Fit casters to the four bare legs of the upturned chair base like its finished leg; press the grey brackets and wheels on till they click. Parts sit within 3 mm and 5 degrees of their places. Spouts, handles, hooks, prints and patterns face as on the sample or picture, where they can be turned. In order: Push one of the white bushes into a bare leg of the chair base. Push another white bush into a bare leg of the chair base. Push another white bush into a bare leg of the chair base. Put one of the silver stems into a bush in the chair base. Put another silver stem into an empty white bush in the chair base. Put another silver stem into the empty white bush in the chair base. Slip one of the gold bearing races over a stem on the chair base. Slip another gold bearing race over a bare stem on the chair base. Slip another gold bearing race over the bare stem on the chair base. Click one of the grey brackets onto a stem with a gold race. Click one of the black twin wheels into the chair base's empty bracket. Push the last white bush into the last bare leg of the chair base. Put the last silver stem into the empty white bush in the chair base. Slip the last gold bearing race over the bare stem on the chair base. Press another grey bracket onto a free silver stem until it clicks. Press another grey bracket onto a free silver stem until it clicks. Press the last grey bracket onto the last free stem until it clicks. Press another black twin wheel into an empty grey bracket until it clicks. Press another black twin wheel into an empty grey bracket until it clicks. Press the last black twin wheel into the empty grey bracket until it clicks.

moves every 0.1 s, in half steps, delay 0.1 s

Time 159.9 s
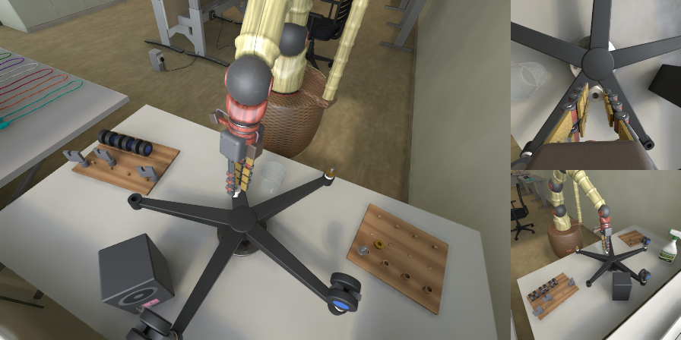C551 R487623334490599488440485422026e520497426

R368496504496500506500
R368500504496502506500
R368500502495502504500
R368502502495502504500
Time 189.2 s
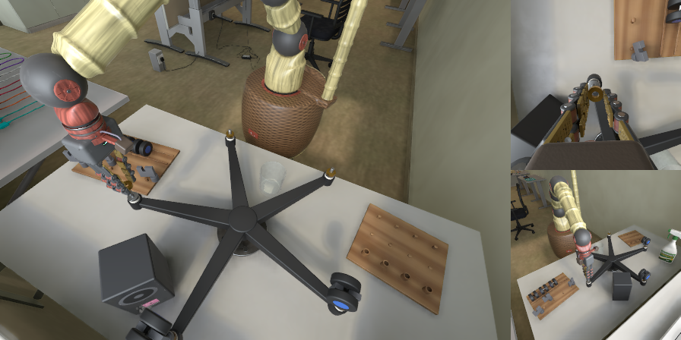C551 R420625334500600500532500595026e483520412

R497506503
hold
hold
hold
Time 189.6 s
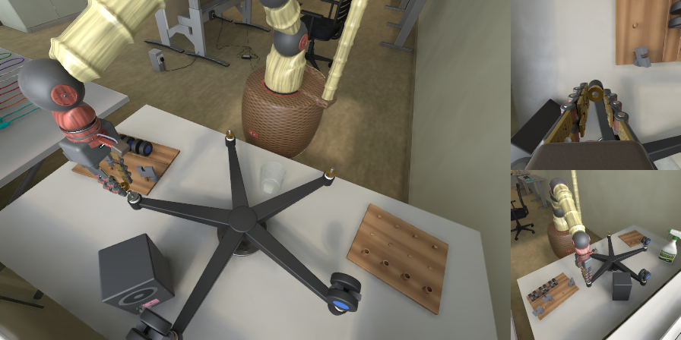C551 R419626334499600500532500595026e482521412

R508498499
R516500497
R518502496
R512504498
R504504501499500498500
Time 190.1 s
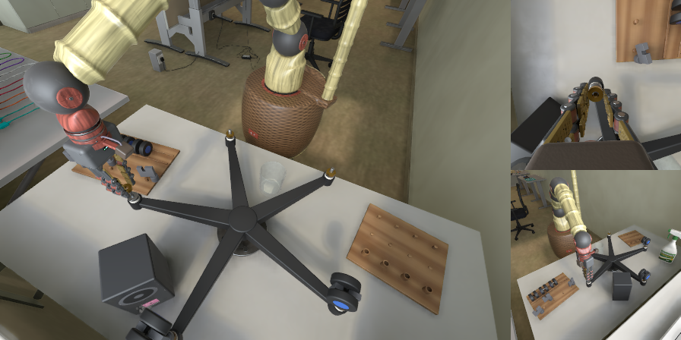C551 R422627333499600500532500595026e484521411

R501504502
R499504503
R499508504
R499512504
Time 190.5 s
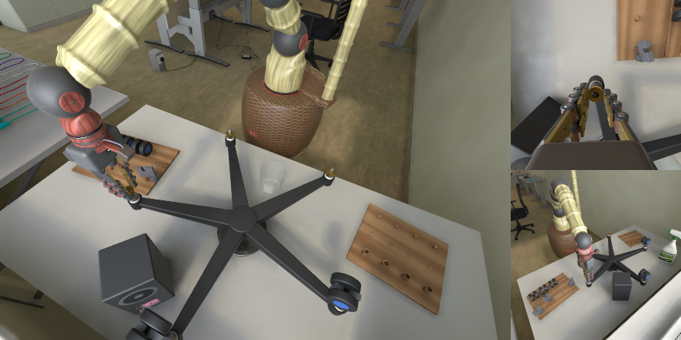C551 R422629333500600500532500595026e483522411

R499516504
R501516502
R501516502
R501512502
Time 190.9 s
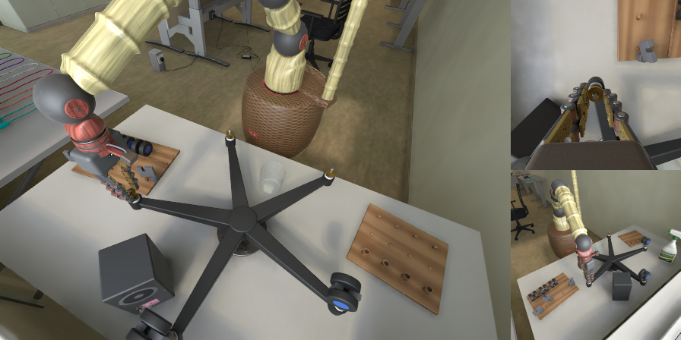C551 R422633333500600500532500595026e482523410

R501506504
hold
R499500504
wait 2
R501496502
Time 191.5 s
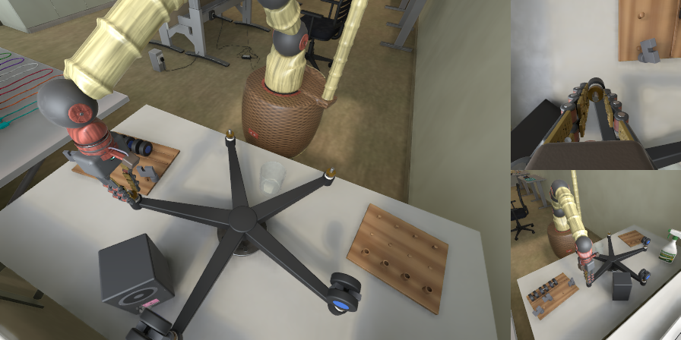C551 R422634333500600500532500595026e482524410

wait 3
R499496504500500500510
R499496504500500500508
hold
R501496502
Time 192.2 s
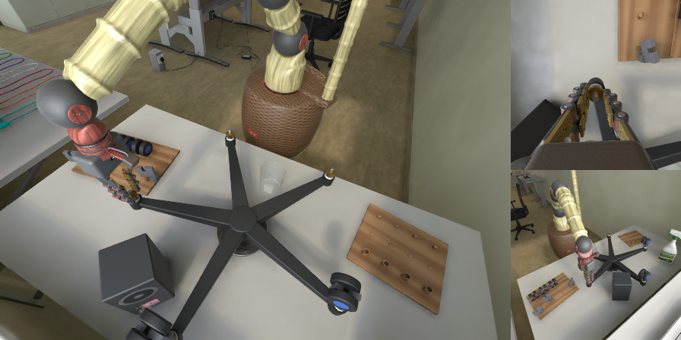C551 R422634333500600500532499595028e482524410

hold
hold
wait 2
R499484504
R499472504
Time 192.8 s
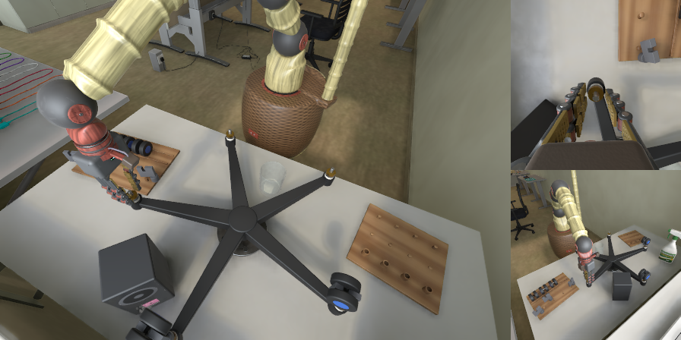C551 R422634333500600500532499595034e482523410

R499456504498500501500
R501450504
R499454511500496500500
R499470523500494500487
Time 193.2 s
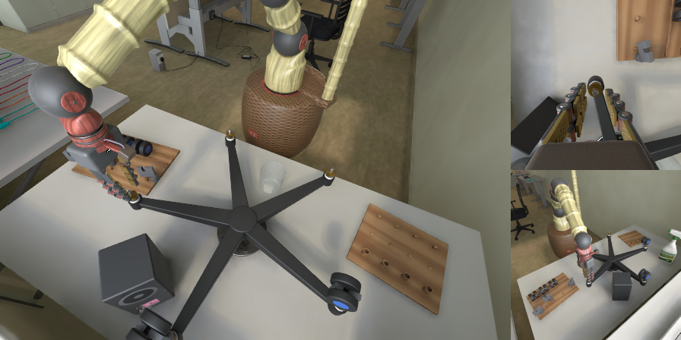C551 R422626333500600500532500595034e484519412

R496484546500488500500
R495490567500482500500
R494506589500476500500
R492530602500472500500
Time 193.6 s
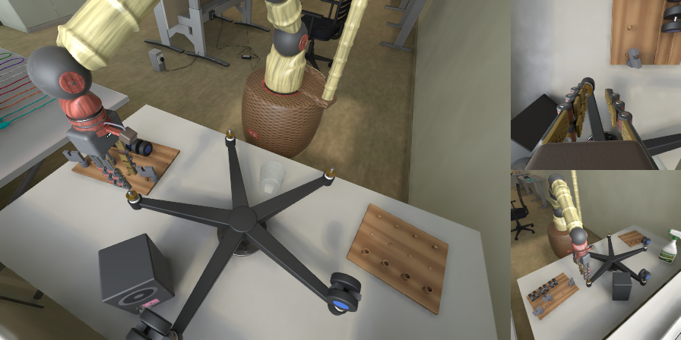C551 R421624346500600500520501598024e485513420

R492556602500472500500
R493572593502474499500
R495572573502478499500
R498560556502484499500
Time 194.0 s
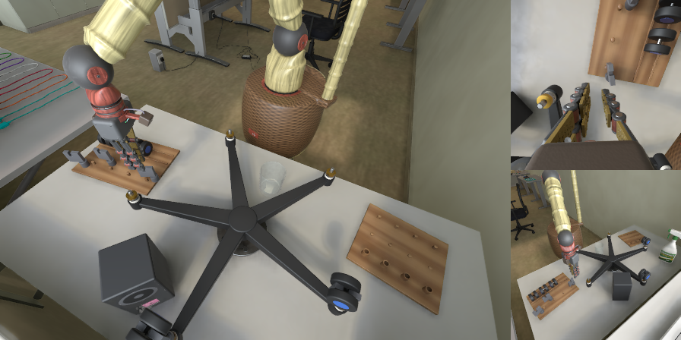C551 R420636362500600500503500600021e483512426

R499540534500492500500
R500524519500496500500
hold
R501500502
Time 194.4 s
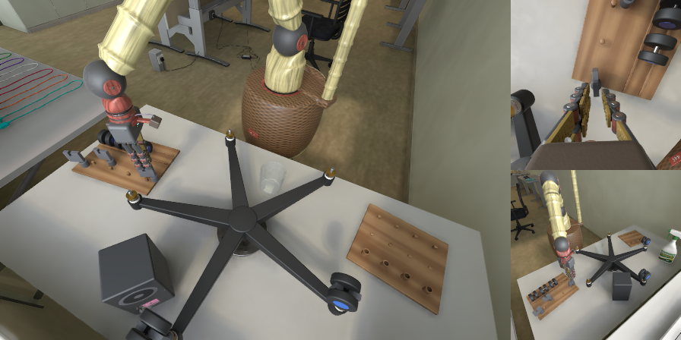C551 R419644368500600500497500600021e481513427

hold
hold
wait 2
R501504504
R501512504
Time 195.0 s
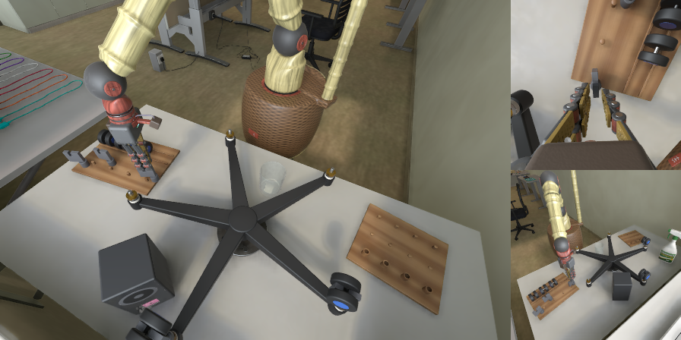C551 R419644368500600500497500600021e481513427

R501528504500498500500
R501540502
R503546501
R501540502
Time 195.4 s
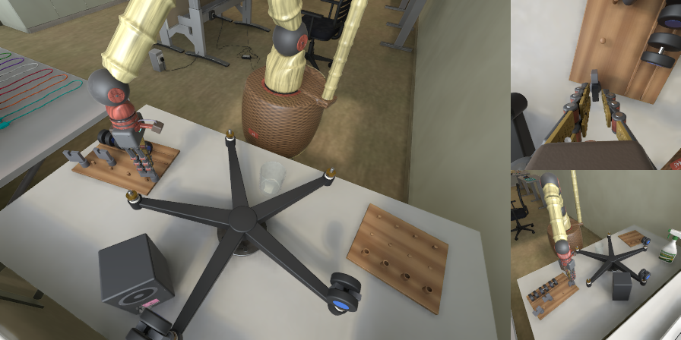C551 R420651368500600500497500600021e479517425

R501528502
R501516502
hold
R501498502
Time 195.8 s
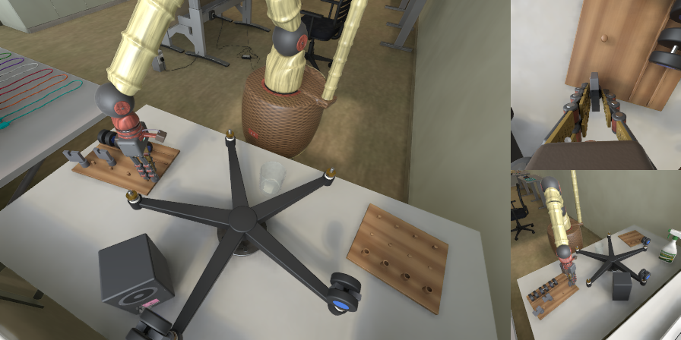C551 R419657368500600500497500600021e478520424

R501498504500500500480
hold
hold
hold
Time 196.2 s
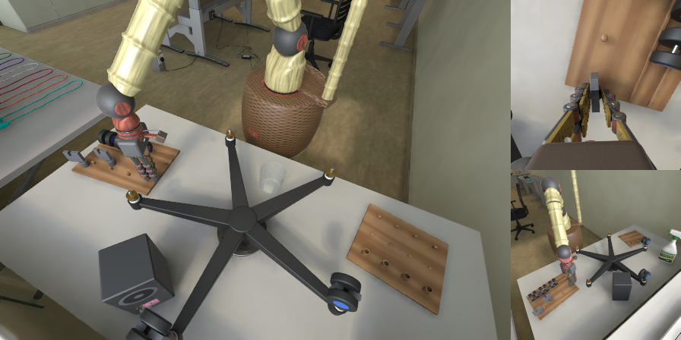C551 R420657368500600500497500600021e478520424

R501496502
hold
hold
hold
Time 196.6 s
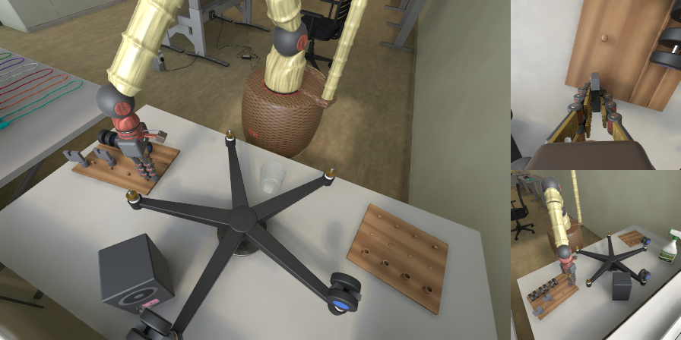C551 R420657368500600500497500600011e478520424

hold
hold
R501474502
R501456502
R507452502
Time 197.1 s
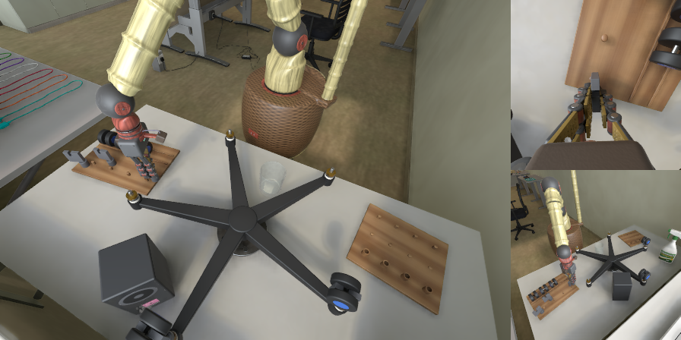C551 R420655368500600500497500600011e479517425

R522468503500502500500
R542468499500504500500
R565458497500506500500
R590446497500510500500
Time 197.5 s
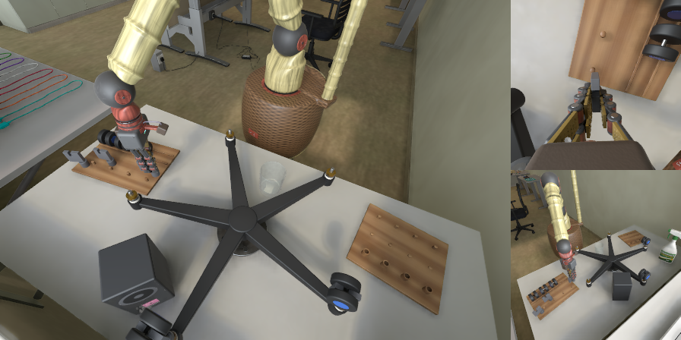C551 R425647368500600500498500600011e485511427

R609442497500510500500
R617440496501510497500
R617442496501512497500
R619446496501512497500
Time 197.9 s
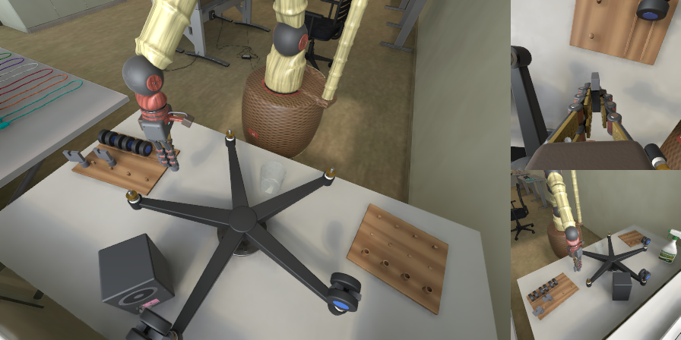C551 R447636367499600500506500600011e501501432

R621452497499512498500
R625460496499512498500
R625466496501512497500
R627472495501512497500
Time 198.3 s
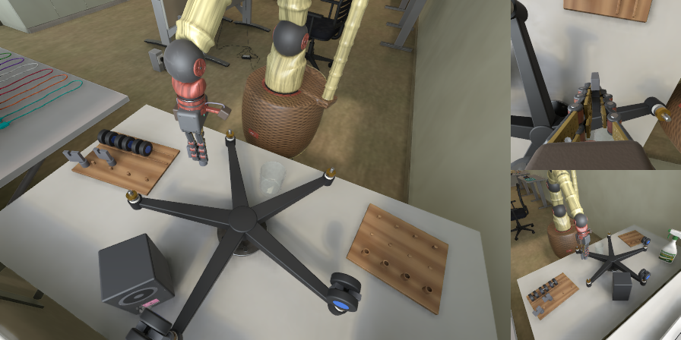C551 R472628365499600500514501599011e515493438

R629476495499512498500
R630476496499512496500
R630476496499514496500
R629476495501514497500
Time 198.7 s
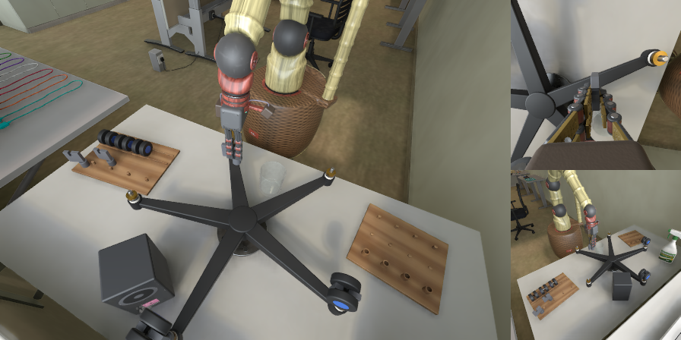C551 R498623364499600500523501597011e526489444

R631478494501512497500
R631480494501512497500
R632482496499512498500
R632484496499512498500
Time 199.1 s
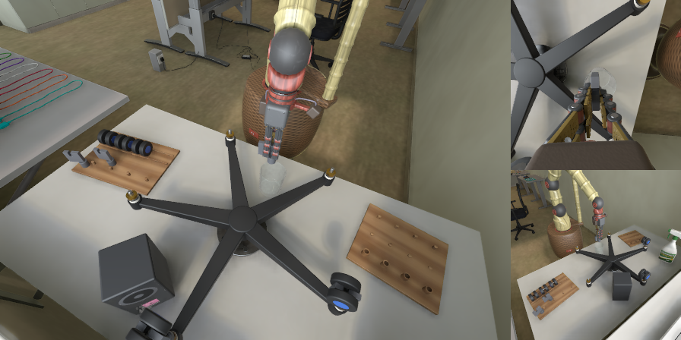C551 R525619363499600500531500595011e535488447

R631484494499512496500
R625490494499512496500
R614494495499512498500
R592502497501510497500
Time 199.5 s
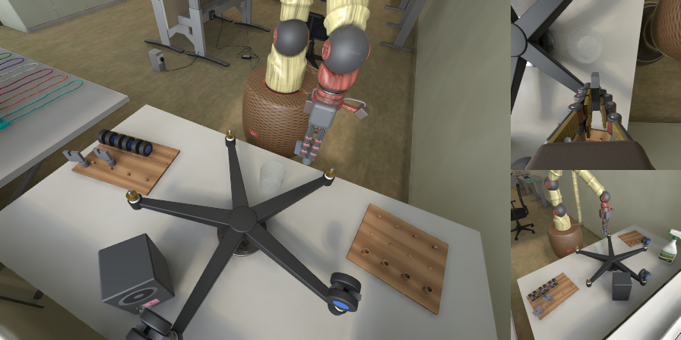C551 R550617361499600500539501592011e542488446

R567508499501508497500
R538514500
R517512501
hold
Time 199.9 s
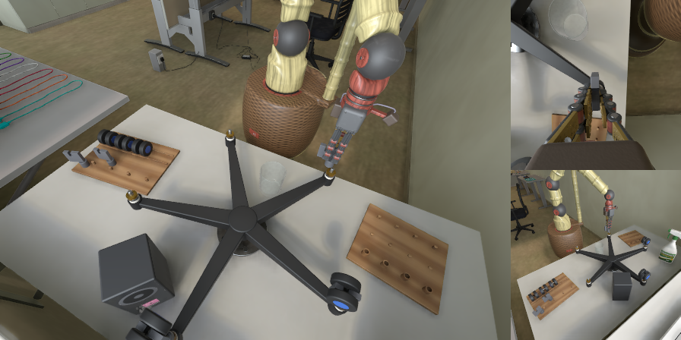C551 R563620361499600501543500590011e545489443

hold
hold
R511498501501500504500
R520502497503500508500
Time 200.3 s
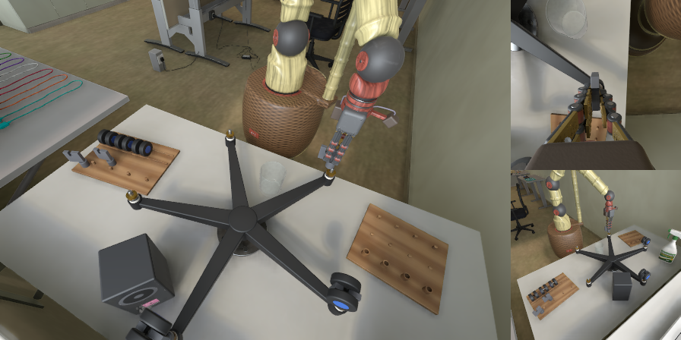C551 R563620361500600500543500590011e545489442

R520504497503500508500
R513504500
R505504503
R499504504
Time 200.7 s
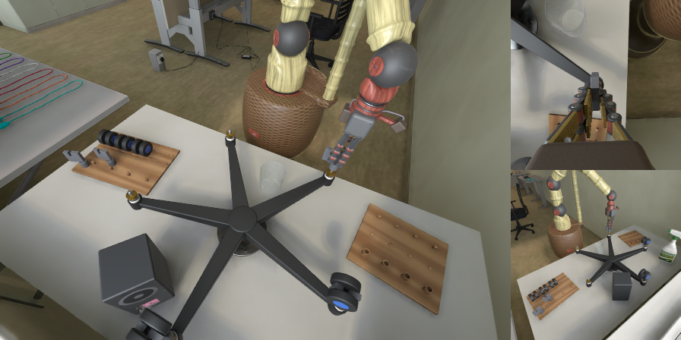C551 R566622360496600502543500590011e547490440

R499508503
R499512503
hold
hold
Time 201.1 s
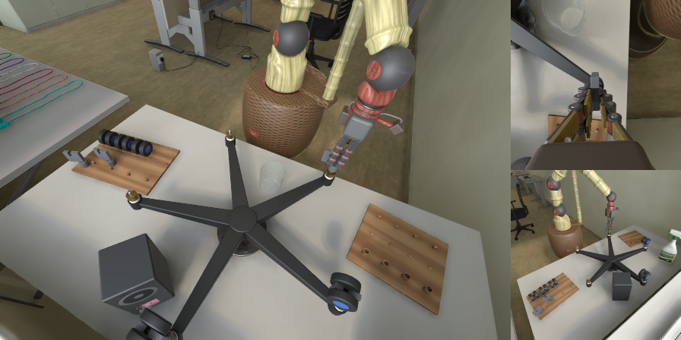C551 R566624360496600502543500590011e547491439

hold
hold
hold
R501504502
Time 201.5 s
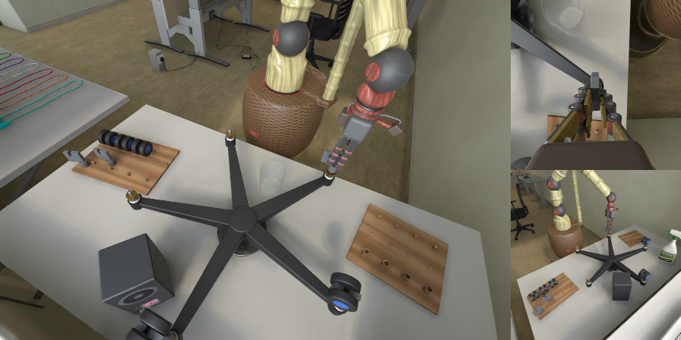C551 R566624360496600502543500590011e547491439

R501510502
R499514504
R500512506
R499518509
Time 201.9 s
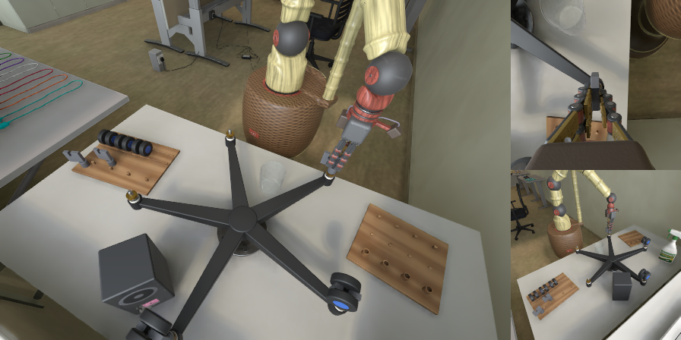C551 R566626360496600502543500590011e548492438

R499522509
R497526509
R498530511
hold
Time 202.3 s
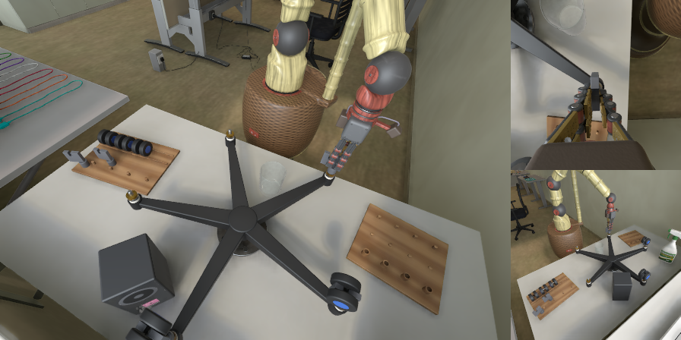C551 R566626360496600501543501590011e548492437

hold
hold
R498512507503500501511
R501500502
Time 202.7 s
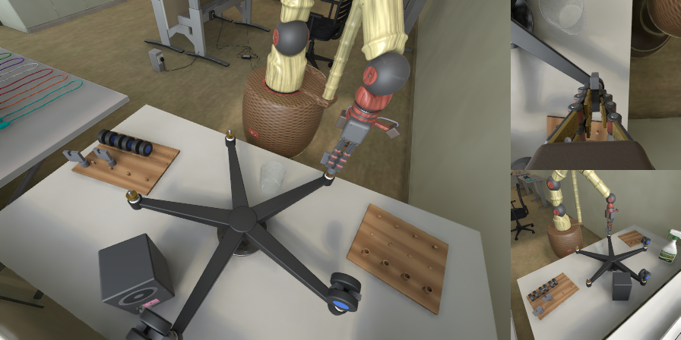C551 R566627360496600501543501590011e548492437

R501498502
hold
hold
hold
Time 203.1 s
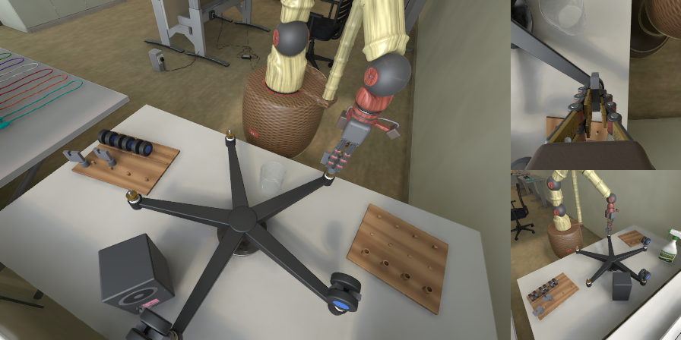C551 R566627359496600502543500590018e548492437

R499498504
hold
hold
hold
hold
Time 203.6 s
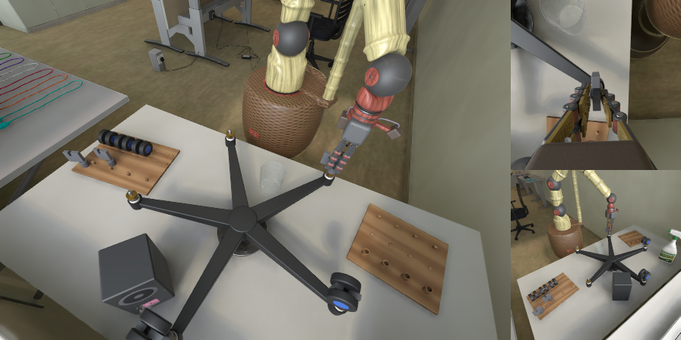C551 R566627360496600502543500590022e548492437

R499478504
R499458504
R501436502
R499432503
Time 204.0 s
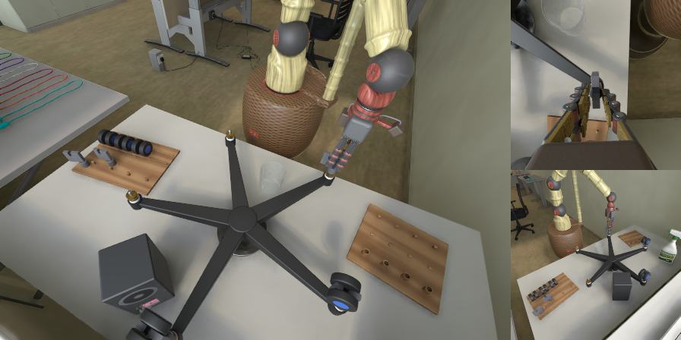C551 R566622360496600502543500590022e547490441

R494444502
R484464503
R462478506500498500500
R436482511
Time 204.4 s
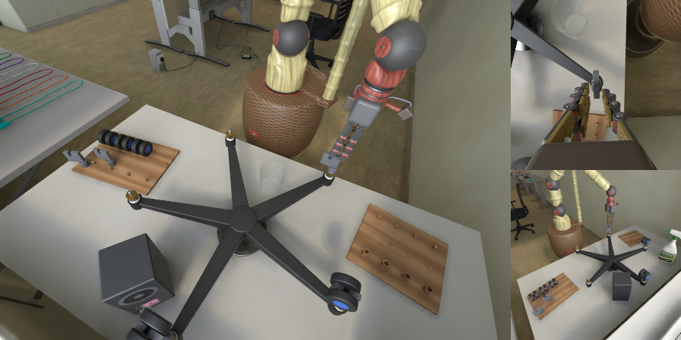C551 R564612360496600502543500590022e545487446

R406488515499496498500
R384496520
R372506520500496500500
R369508519500496500500
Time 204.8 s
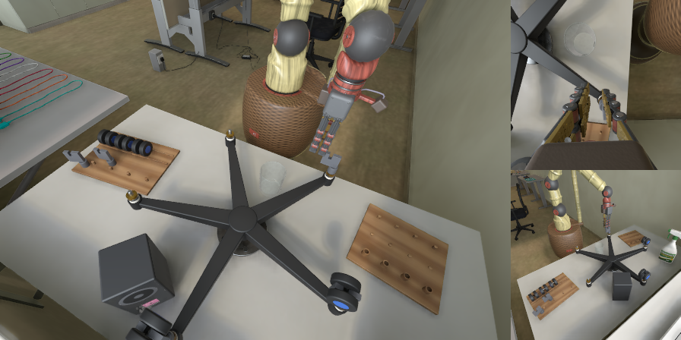C551 R544611363497600501541500591022e538486451

R369510519501496502500
R367510519501496502500
R368512521499496503500
R368512521499496503500
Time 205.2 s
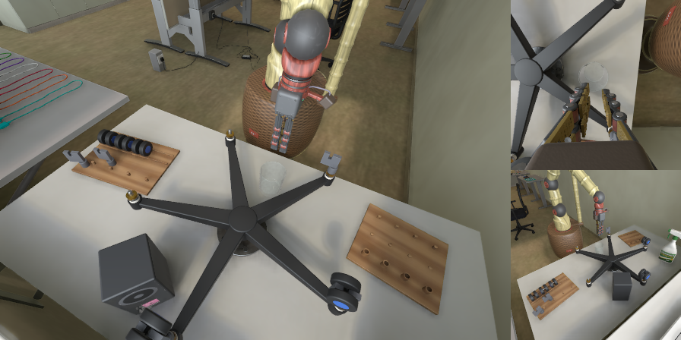C551 R517614366498600502538499592022e531486451

R368514521501494502500
R367518519
R367520517501496502500
R367520517499496503500
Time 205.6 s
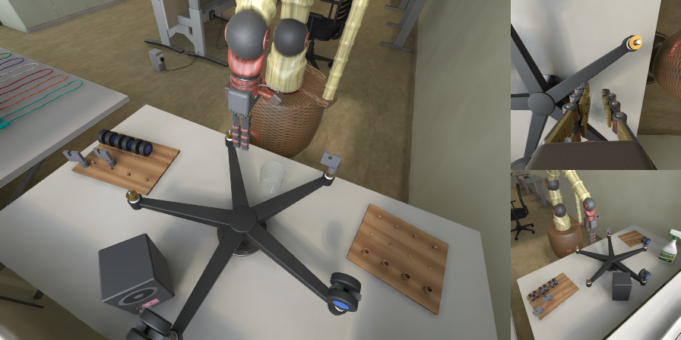C551 R487618370499600501535499594022e523488447

R367518519499496503500
R368518521499496503500
R367518519499496503500
R367520519501494502500
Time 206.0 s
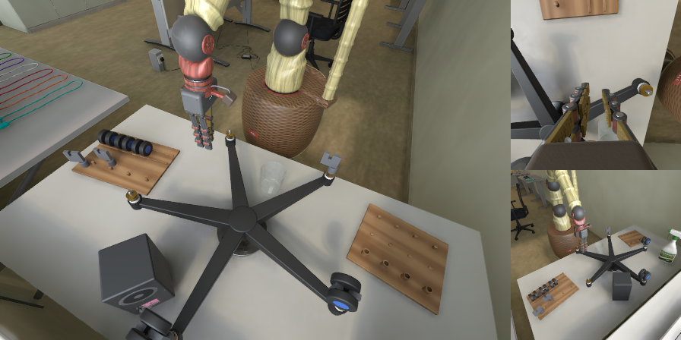C551 R460622374499600501533500594022e511492443

R367522519501494502500
R367522519
R367522517498496501500
R369522517
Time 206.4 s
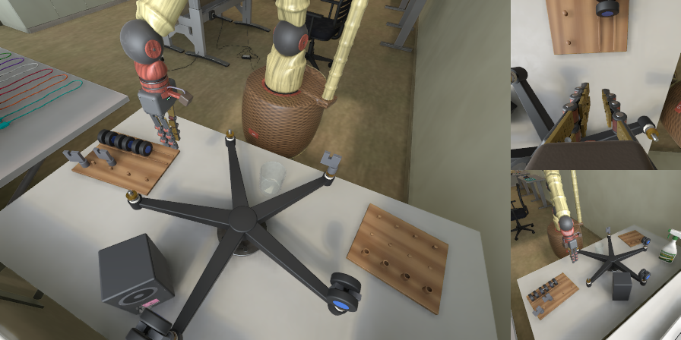C551 R433627377500600501530499596022e495499438

R369526519499496503500
R369528519499496503500
R369528519499496503500
R370530516499496503500
